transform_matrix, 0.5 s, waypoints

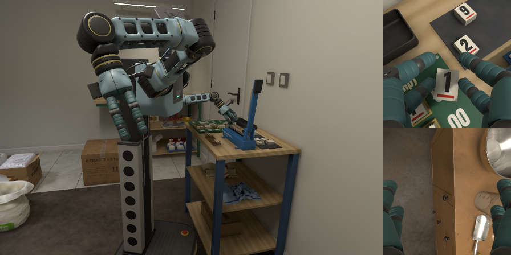R 164 -654 321, 40 -14 -91, 37 -88 30, 112, tips 19 -66 131, 19 66 131, -19 66 131, -19 -66 131. L 401 529 80, 70 -8 -71, -16 -98 -6, 25, tips 19 21 131, 19 -21 131, -19 -22 131, -19 22 131. Base. Camera 369 -1118 468, -16 95 -27, 99 17 2
right matrix: 0.837 0.375 0.400 0.164 0.459 -0.878 -0.136 -0.654 0.300 0.297 -0.907 0.321; gripper: 0.112; thumb: 0.019 -0.066 0.131; index: 0.019 0.066 0.131; middle: -0.019 0.066 0.131; ring: -0.019 -0.066 0.131
left matrix: 0.697 -0.164 0.698 0.401 -0.155 -0.985 -0.077 0.529 0.700 -0.055 -0.712 0.080; gripper: 0.025; thumb: 0.019 0.021 0.131; index: 0.019 -0.021 0.131; middle: -0.019 -0.022 0.131; ring: -0.019 0.022 0.131
base: 0.000 0.000 0.000

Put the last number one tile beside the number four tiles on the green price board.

right matrix: 0.836 0.375 0.400 0.164 0.459 -0.878 -0.136 -0.655 0.300 0.297 -0.906 0.320
left matrix: 0.687 0.416 0.596 0.291 0.248 -0.905 0.346 0.548 0.683 -0.090 -0.725 0.069; gripper: 0.026; middle: -0.019 -0.017 0.130; ring: -0.019 0.018 0.131
